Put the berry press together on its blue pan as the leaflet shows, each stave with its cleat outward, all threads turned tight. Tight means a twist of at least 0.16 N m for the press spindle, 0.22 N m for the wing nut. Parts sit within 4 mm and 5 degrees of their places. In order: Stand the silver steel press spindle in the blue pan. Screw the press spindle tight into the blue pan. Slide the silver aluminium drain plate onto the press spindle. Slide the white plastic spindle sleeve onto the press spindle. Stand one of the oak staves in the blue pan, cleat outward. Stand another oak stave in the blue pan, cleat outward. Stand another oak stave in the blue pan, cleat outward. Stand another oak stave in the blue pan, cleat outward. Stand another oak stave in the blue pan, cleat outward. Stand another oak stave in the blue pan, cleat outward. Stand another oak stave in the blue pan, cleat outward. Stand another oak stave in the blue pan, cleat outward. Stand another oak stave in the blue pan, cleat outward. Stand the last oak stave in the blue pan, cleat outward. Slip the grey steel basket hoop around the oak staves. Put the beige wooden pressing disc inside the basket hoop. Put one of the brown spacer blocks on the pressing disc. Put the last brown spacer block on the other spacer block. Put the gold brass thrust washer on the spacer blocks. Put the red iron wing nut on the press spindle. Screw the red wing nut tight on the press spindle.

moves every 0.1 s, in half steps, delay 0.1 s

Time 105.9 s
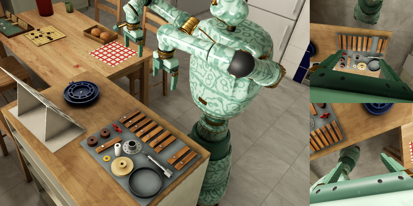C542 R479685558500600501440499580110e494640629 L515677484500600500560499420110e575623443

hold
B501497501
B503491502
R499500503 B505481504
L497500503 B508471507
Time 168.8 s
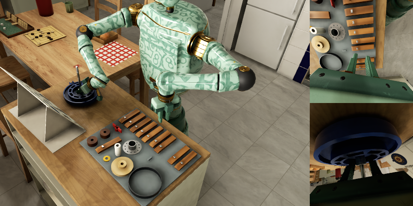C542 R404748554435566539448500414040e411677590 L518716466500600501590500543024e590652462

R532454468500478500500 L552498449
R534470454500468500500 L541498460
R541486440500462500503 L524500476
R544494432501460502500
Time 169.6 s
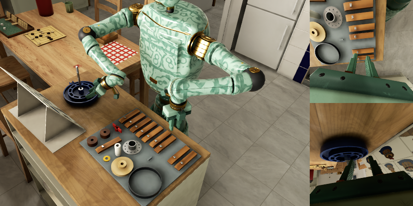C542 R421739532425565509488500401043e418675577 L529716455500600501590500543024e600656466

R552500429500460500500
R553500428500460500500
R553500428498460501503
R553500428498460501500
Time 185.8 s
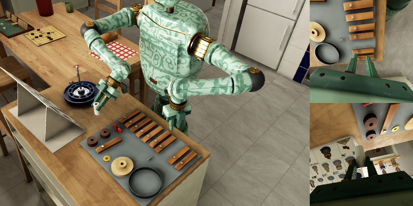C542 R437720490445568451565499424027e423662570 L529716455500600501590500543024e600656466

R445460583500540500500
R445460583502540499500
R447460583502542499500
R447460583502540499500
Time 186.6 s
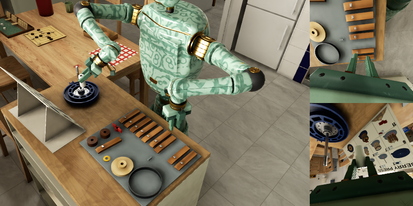C542 R415704523428568488516499401027e415642586 L529716455500600501590500543024e600656466

R455464577502538499500
R466472561500530500500
R477480541500520500500
R487490521
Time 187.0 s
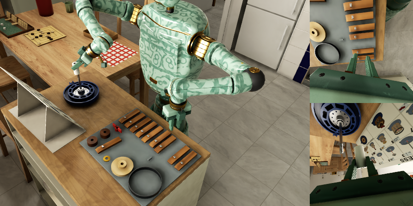C542 R405697538427568506491499400027e414633595 L529716455500600501590500543024e600656466

R495496509502504499500
hold
hold
hold
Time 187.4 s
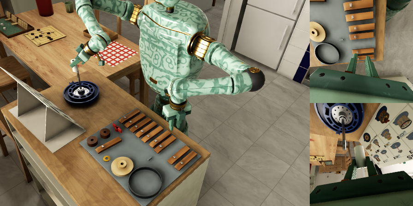C542 R404696541428568510487500401027e414632597 L529716455500600501590500543024e600656466

R501498502
R497500519499500503500
R496502539
R494502555501500502500
R494502560502502504500 L501498502
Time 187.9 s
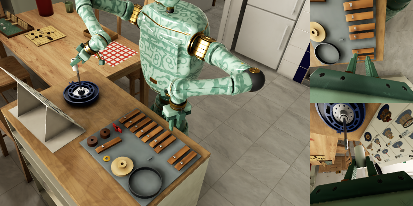C542 R403696544427568509487499401027e413632600 L529716455500600501590500543024e600656466

R496504545
R499506527
R499508512
R499510503
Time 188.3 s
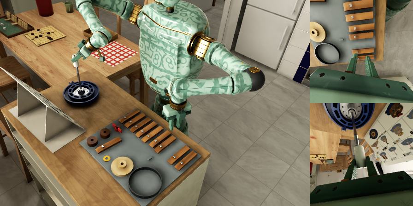C542 R402697554426566510486500401027e411631607 L529716455500600501590500543024e600656466

R500510500
R500508500
R501506502
R501506502
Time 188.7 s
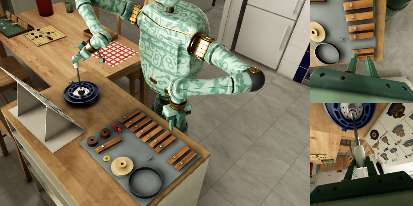C542 R402699554426566510486500401027e411632606 L529716455500600501590500543024e600656466

hold
hold
hold
R500520500
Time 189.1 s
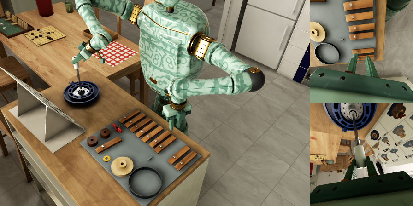C542 R402700554426566510486500401027e411633606 L529716455500600501590500543024e600656466

R500542500
R500560500e488542483
R500570500e487552482
R501574502e489552481
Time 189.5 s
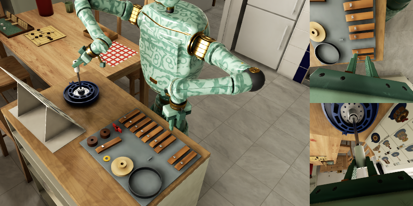C542 R402707554426567511486500401027e409637604 L529716455500600501590500543024e600656466

R500574500e489552481
R500572500500498500500
R498572501
R498566501
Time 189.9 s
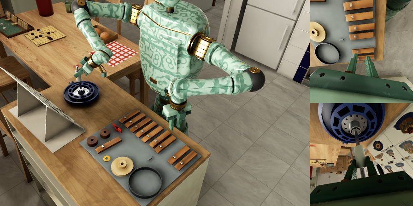C542 R402723554426566511486500401027e407648600 L529716455500600501590500543024e600656466

R500556500
R500542500
R498526501
R498510501
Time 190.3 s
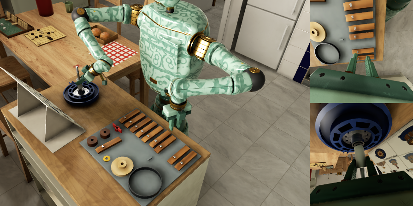C542 R402735554426567510486500401027e407657597 L529716455500600501590500543024e600656466

hold
hold
R500500500
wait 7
R500500500500500500513
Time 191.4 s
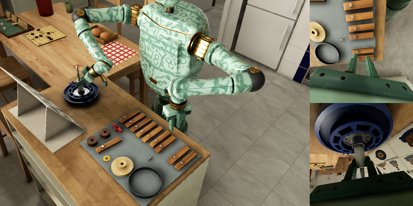C542 R402736554426567510486500401027e407658597 L529716455500600501590500543024e600656466

hold
hold
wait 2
L496502506500496500500
L488506512500488500500
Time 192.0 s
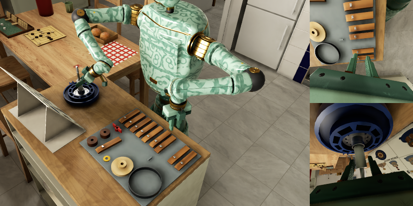C542 R402736554426567510486500401040e407658597 L529716455500600501590500543024e600656466

L479512522500478500500
L473516532500470500503
L466520537500464500500
L463520540500462500500
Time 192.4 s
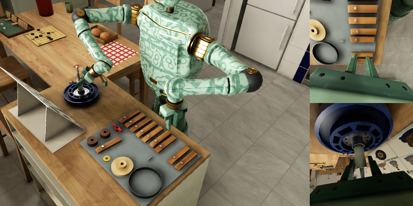C542 R402736554426567510486500401040e407658597 L525719459500600501583499555027e596656464

L463522540500462500500
L463522540501462502500
L463522540501462502500
L463520540501462502503
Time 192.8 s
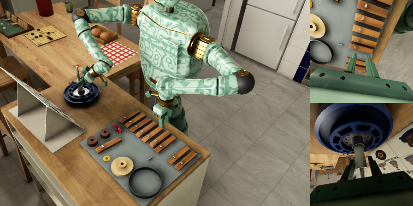C542 R402736554426567510486500401040e407658597 L517723467500600500565499576027e588656461

L462520539500462500500
L463522540500462500503
L465522540501462502500
L465522540501462502500
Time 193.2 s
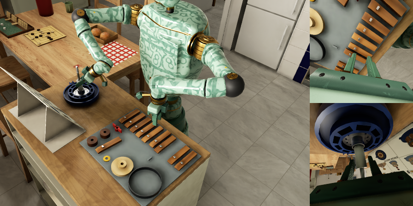C542 R402736554426567510486500401040e407658597 L509728475501600500542499591031e578658458

L465520540500462500500e447510495
L462520539500462500500
L462520539500462500500
L463522540501462502503
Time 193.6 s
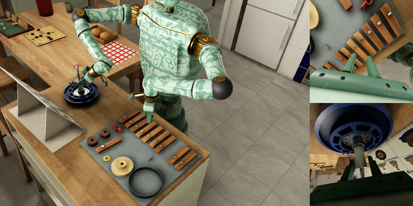C542 R402736554426567510486500401040e407658597 L501732484500600500516500599031e567661457

L463522540499462503500
L465522540500462500500
L465522540500462500500
L463520540500462500500
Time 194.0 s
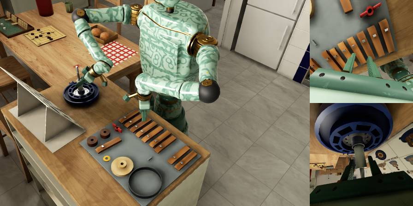C542 R402736554426567510486500401040e407658597 L495737491500600500492500600034e555666458

L465520540501462502500
L462522539501462502500
L463522540500462500500
L465520540500462500503
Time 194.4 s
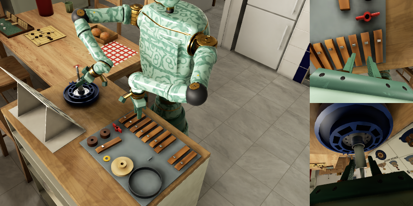C542 R402736554426567510486500401040e407658597 L486742500500600500461500592034e545672460

L465520540500462500500
L466520537498464501500
L471518533500468500500
L477512523501478502500
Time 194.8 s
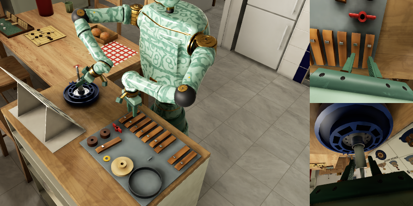C542 R402736554426567510486500401040e407658597 L479746507501600500440500580037e535678465

L487508515501486502500
hold
hold
hold
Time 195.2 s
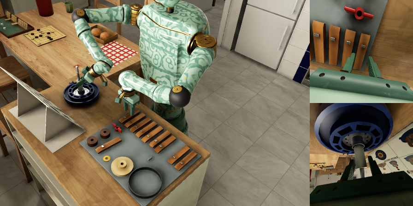C542 R402736554426567510486500401040e407658597 L475748511500600500429500570037e531681467

L502502499
L502506499500502500500
L503510501
L501512502500504500500
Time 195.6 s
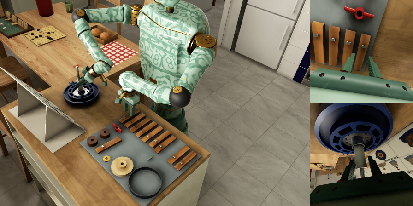C542 R402736554426567510486500401040e407658597 L475749511500600500429500571037e531681467

L500512500
L500510500
L500510500
L500512500
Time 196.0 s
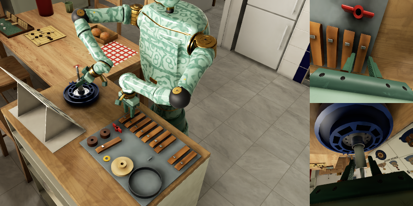C542 R402736554426567510486500401040e407658597 L475752511500600500430500572037e531683467

L500512500
L501510502
L501510502
L503508501
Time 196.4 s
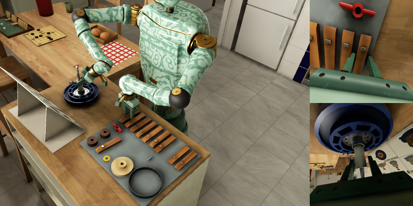C542 R402736554426567510486500401040e407658597 L475754511500600500430500572037e531684468

L502504499
hold
hold
L501500502498500501462
hold
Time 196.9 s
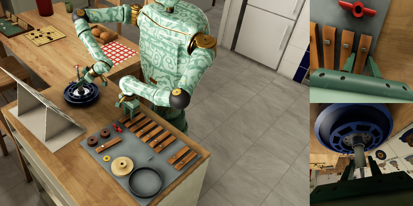C542 R402736554426567510486500401040e407658597 L475755511500600500430500572037e532685468

L501500502500500500500
hold
hold
R503490501 L500486500
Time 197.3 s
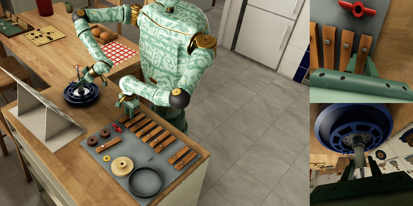C542 R402736554426567510486500401040e407658597 L475755511500600500430500572026e531685468

R503474503 L498468501501504502500
R519458503497498497500 L490460502501512506500
R542446501495494494500 L482470504501522513500
R558438498494492492500 L476478504501530517500
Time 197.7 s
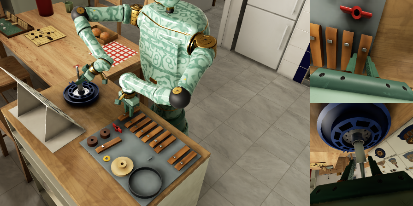C542 R404731554427568509487499401040e407654598 L474750511498600500433499574026e531682467

R566434497493490490500 L474480505502534519500
R566432490492488488500 L473480503502536519500
R561430479490484483500 L474482505504536518500
R551432466488482479500 L474482505504534518500
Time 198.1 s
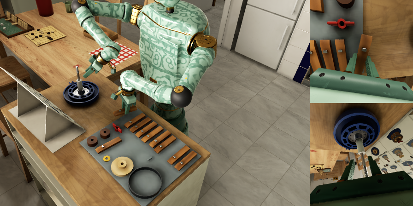C542 R416718554431573500494495400040e409643599 L469746512486599503453491588026e533680466

R540438458488480479497 L474480505502534519500
R531446456487478480500 L474480505502534519500
R523452453486478478500 L475480507504534518500
R517460455485478476500 L473480508504536518500
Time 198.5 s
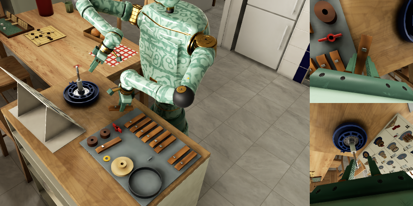C542 R425705546443581485507487401037e409638605 L463742513475596510478484596026e535679465

R516468458486478478500 L472480506502536519500
R515478465486480478500 L474480505502534519500
R513486470486480478497 L476480506502534519500
R511494475486478478500 L476480506504534518500
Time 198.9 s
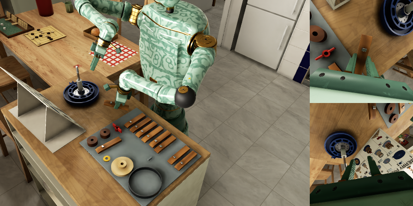C542 R428699538458586471518477404037e406642611 L458739514468593518502482598026e536679464

R511502480486478478500 L475480507504534518500
R509510485486478478500 L475480507502536519500
R509516490486478478500 L477480508502536519500
R508520494486478478500 L477480508504534518500
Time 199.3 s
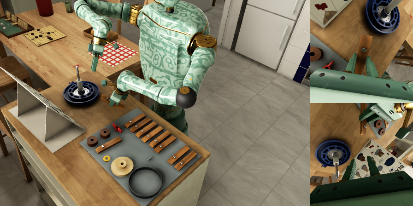C542 R431698533480588457528463411034e404651618 L453735515461587530532482593026e537680464

R507524497484480479497 L477480508504534518500
R508526499486480478500 L477480508504534518500
R508524499486478478500 L477480508502536519500
R508524499486478478500 L477480508502536519500
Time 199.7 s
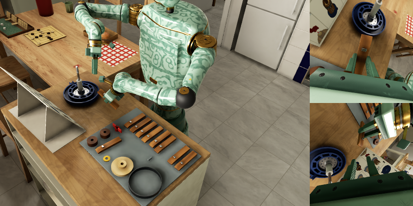C542 R433703532501585447534449421031e403661627 L448731517459581542557486581026e536680465

R508524499486480478500 L479480507502534519500
R508522499486480478500 L479478507504534518500
R506520499487480480500 L481480506504534518500
R506516499488484483500 L484482507503528516500
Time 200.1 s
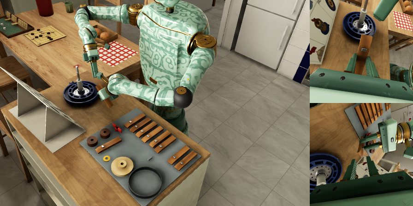C542 R434708531523577441536437431031e404669634 L443727518461575554576494564026e533681466

R504512500491488489500 L487488506501522513500
R503506501495494494500 L493492503501512508500
hold
hold
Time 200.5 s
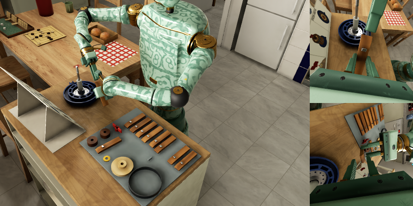C542 R435711531535571439536429439031e405673637 L440724520464571561586500551026e530682468

hold
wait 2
R504500500
hold
hold
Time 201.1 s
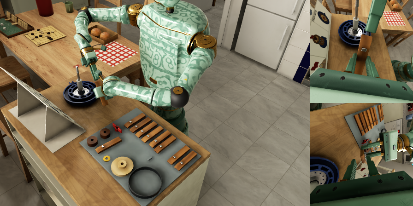C542 R435711531535571438535429439031e405673637 L440724519464570561586500551026e530683468

hold
R507508486499496503494 L500498500500502500500
R512518473498494505500
R514526468499494503500 L502500499
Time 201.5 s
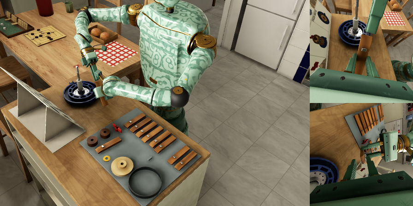C542 R436711530535571439536429439025e405674636 L440724519464570561586501550026e530683468

R515524474 L503500501
R509516485
R505504496
hold
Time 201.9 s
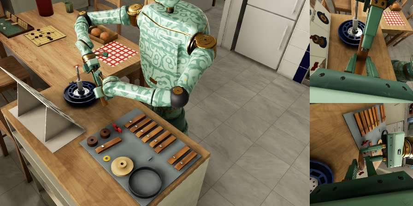C542 R438716525536571439539429441025e404677629 L440724519464570561587500550026e530683468

R501498502500500500475
hold
hold
L502500499499500498500
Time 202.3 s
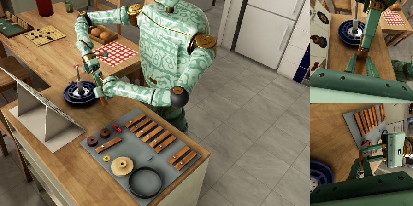C542 R438716525536571439538429441011e404677629 L440724519464570561586501550026e530683468

hold
hold
R500498500500500504500 L502500499499500498513
R499500503500502504500 L502498499
R491508510501504502500 L506490493
